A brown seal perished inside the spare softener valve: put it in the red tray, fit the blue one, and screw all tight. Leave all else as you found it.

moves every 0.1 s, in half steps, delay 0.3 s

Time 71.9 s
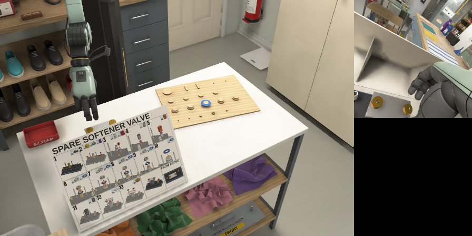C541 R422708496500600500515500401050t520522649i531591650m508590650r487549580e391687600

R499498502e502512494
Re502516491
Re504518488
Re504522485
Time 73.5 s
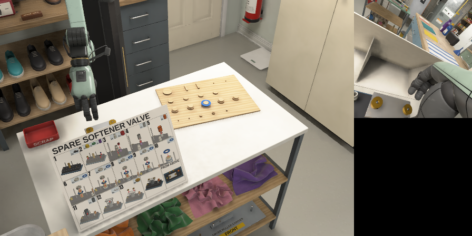C541 R422708496500600500515500401050t520522649i531591650m508590650r487549580e394704590

R500502500e502508494
hold
hold
R502502501500502500500
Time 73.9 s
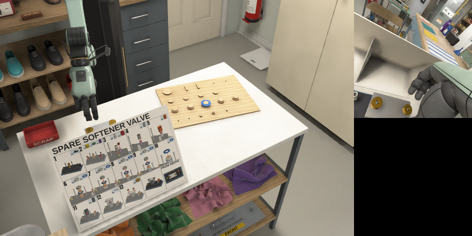C541 R422708496500600500515500401050t520522649i531591650m508590650r487549580e395708587

R509508502500512500500
R517516504500524500500
R522520505500530500500
R523518506500530500500
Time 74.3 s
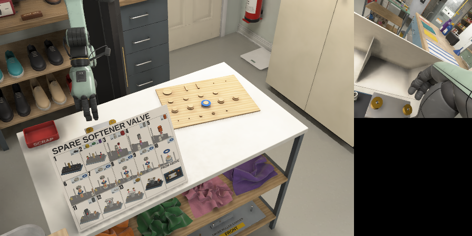C541 R422708496500600500514500401050t520522649i531591650m508590650r487549580e395708587

R522518505500530500500
R522518505500530500500
R522518505502530501500
R525518504500530503500
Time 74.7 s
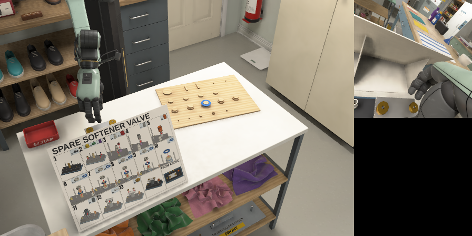C541 R426712497501600500493500400050t520522649i531591650m508590650r487549580e400709590

R525518504499530502500
R522518505500530500500
R519516505500530500500
R517514504500526500500
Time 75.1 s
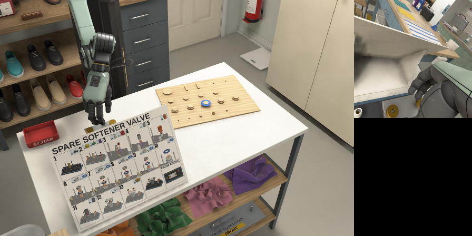C541 R431716498500600500470500405050t520522649i531591650m508590650r487549580e405708591

R512508502500514500500
R504502501
hold
hold
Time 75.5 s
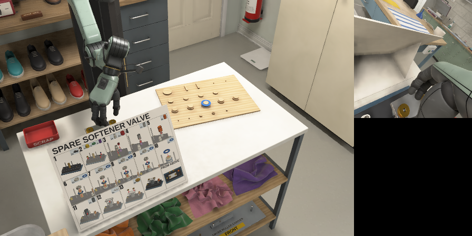C541 R436720499500600500449500414050t520522649i531591650m508590650r487549580e410706591

R499510502t500502500i500499500m500498500
R499520504t500506500i500495500m500495500
R499522504m500495500
R500518503t500506500i500494500m500494500
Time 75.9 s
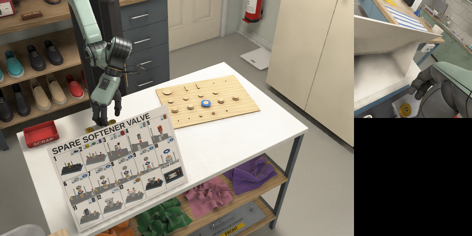C541 R436720499500600500448500415050t520522649i531591650m508590650r487549580e411706591

R500512500t500507500i500493500m500493500
Rt500509500i500491500m500490500
Rt500511500i500489500m500489500
R502506501t500503500i500493500m500495500
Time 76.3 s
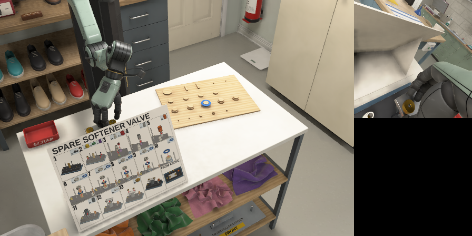C541 R436724499500600500448500415039t520527649i531586650m508585650r487549580e410708593

Rt500498500i500495500m500496500
Rt500505498i500498499m500499499
R500506500502494501500t501513497i499495499m500495498r500500497
R500506500502466501500t502521495i499493498m500493497r500500496
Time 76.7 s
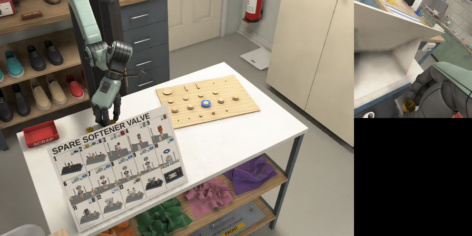C541 R436724499500600499448500415022t519534649i531576650m508574650r487549580e410708593

R499506502503434500500t502522494i498492498m500492497
R497506500501420498500i499491497r500500496
R498506499501418498500i499490497m499492497
R498506499503420500500i499489497r500500497
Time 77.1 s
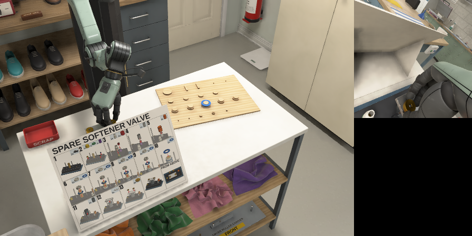C541 R436724499500600500458499409019t519535649i531575650m508572649r487549578e408709594

R500506500500420500500r500501497
R499506502500420500500
R497506500501418498500t500519494r500501497
R497506500501416498500
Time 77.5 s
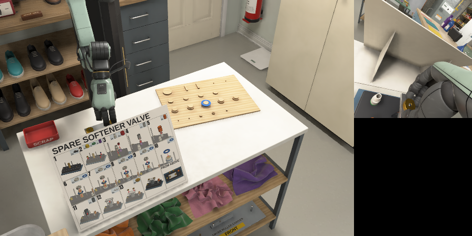C541 R436724499500600500517500402018t521537649i531576650m508571649r487549574e399713595

R499506502503416500500t499518495r500501497
R499506502503416500500
R496506502503414500500
R496506502503414500500r500501499
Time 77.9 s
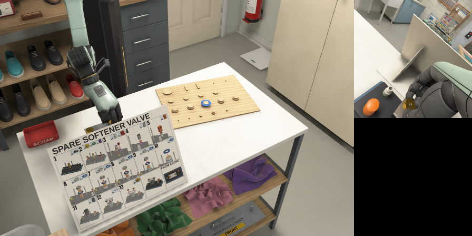C541 R436724499500600499572500430017t521537648i531576650m507571649r487550570e393710589

R496506502503418500500
R496506502503422500500t500514496i498489497m500492497
R496506502502444501500t500506499i499496499m500497499
R496506505500474500500t500499500i500501500m500499500r500499500
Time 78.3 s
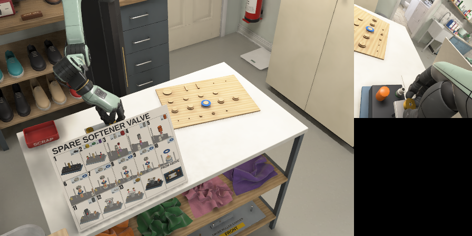C541 R436724499500600500599500487017t520538648i532576650m507572649r487551568e391700576

R495506503500516500500m500501500
R495506503502554501500t500499500i500501500
R496506505502574501500t501499500m500500499
R498506503500582500500t502497500i500502499m500501499
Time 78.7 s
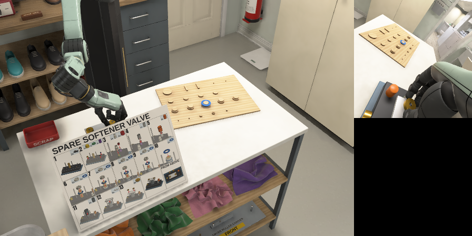C541 R436724499500600499596500528019t520537649i532577651m507573650r487551568e393690567

R499506502500584500500t502493500i500505499m500505499r500499503
R499506502500584500500t501491500i499507499m501507499r500499506
R499506502498584499500t502491500i499504500m501507500r500499508
R500504503498582499500t501492500i499500500m501503500r500499507
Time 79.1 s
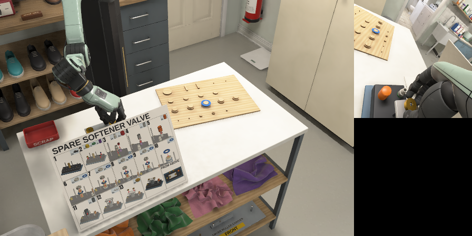C541 R436724499499600500598501478022t519536648i532579650m507577650r487551568e391701578

R499504502499580502500t501497501i499500500m501502501r500499507
R497504498499580502500t500509499i498497499m500497500r500500503
R492504494499582502500t501518497i497494499m500494499r500501498
R486504492500584503500t501522495i497493498m500492498r500500496
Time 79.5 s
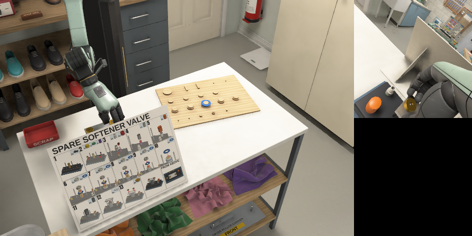C541 R436724500501600501565500424038t520527648i532586650m508583649r487549576e393711590

R480504489499586504500r500500496
R475504490499586504500i496496499m500492498r500500497
R488502496499576502500t495510497m499496499r500500497
R495502496500560503500t495512496m500499500r500500497
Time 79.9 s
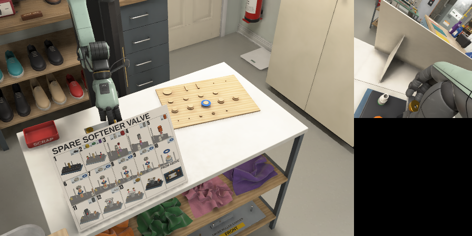C541 R439724501502600501513501401022t520540646i534580649m508582649r487549576e400713596

R498504496500534503500t496513496m500502501r500501497
R494502495500502503500t498515496i499496500m500499501r500501497
R493502497500460503500t500515496m500498500r500501497
R494504495500428500500i499496499m500497500r500501497
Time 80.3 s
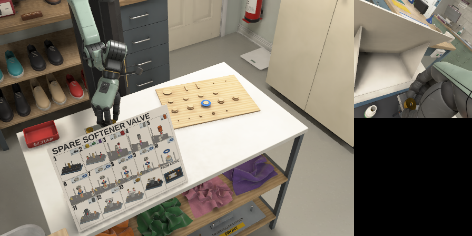C541 R437725500501600500458501409020t522538647i531578648m508576647r487549572e408709594

R494504495500418500500
R494504495500418500500r499502499
R495504496501418498500
R495504496500418497500
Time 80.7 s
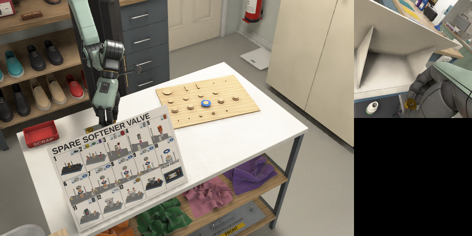C541 R437724500500600500481500402019t520539647i530577649m508577649r487550569e404711596

R494504495500418497500
R497504495501418498500
R497504495501418498500
R498504496501418498500
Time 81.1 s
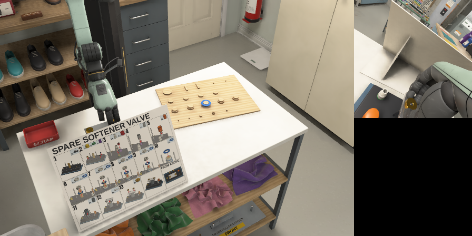C541 R436724500499600500543500410019t520539647i530578649m508577649r486552568e396712594

R498504496501418498500t499515496i499493499m500495499
R500504497501416498500
R500504497501418498500
R500504497501420498500
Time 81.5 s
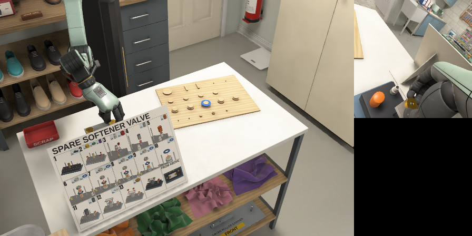C541 R436724499499600500588501452019t520540647i530579649m508578649r486552568e392707584

R501504498501434498500t500508498i500496499m500497499
R500504500500462500500t500501500i500499500m500499500
R502504501502500501500t500499500i500501500m500501500
R502504501502540501500
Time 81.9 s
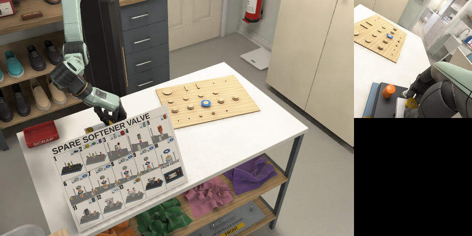C541 R435724499500600500599500513019t520541647i530579649m508578650r486552568e392694570

R499504502500568500500t500499500i500501500m500501500
R499504502500580500500i500502500m500502500
R500504503500584500500t501498500i500503500m500504500
R500504503500584500500t502497500i499503500
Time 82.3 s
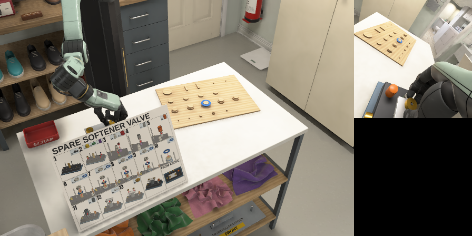C541 R436724499500600500599500515022t519538648i531580650m508579650r486552568e392693570

R502504501500584500500m500503500
R502504501499582502500i500499500
R502504501499580502500t501499499
R497504498499580502500i499496499
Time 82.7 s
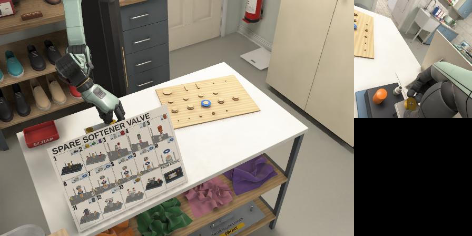C541 R436724499500600501589500453027t519537648i530583650m508582649r486552568e391706583

R494504495499580502500
R489504494498582503500t500501500m500500501
R482502491499586504500t499501501
R476502488500588503500t499495502i497500501m500501502r501496512
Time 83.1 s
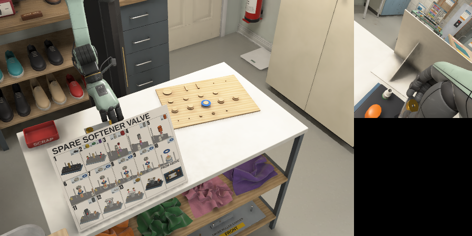C541 R438724500501600501546501411029t520535647i533582650m508584649r486552568e396712594

R493504497500578500500t499498502i500497501m500502501
R504504501500566503500t499497501i501493501
R509504502500544503500i500496500
Ri500495500m500501500
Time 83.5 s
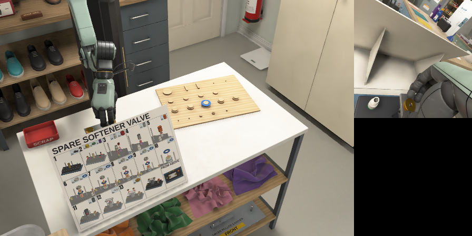C541 R435724499501600500485501401029t520533648i530580649m508583649r486551570e403712596

R499504502502476501500t501506499i500499499m500498499
R499504502502436501500t501513497i499495498m500494498r500501497
R500504503503418500500t502519495i499493497m500491497r500500496
R499504502501418498500t501518495i499491498m500492498
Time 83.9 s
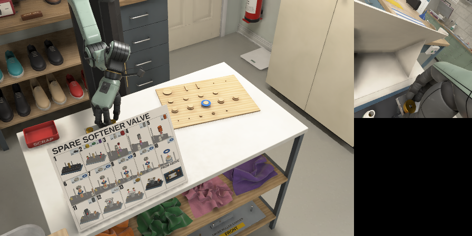C541 R436724499500600499454500411030t519531649i531575650m508585650r487548580e409709594

R497504500501418498500i499490497r500500497
R496504499501418498500i498489497r500500497
R496504499501418498500t501515496i498488497m500497500r500500497
R497504500501418498500r500500497
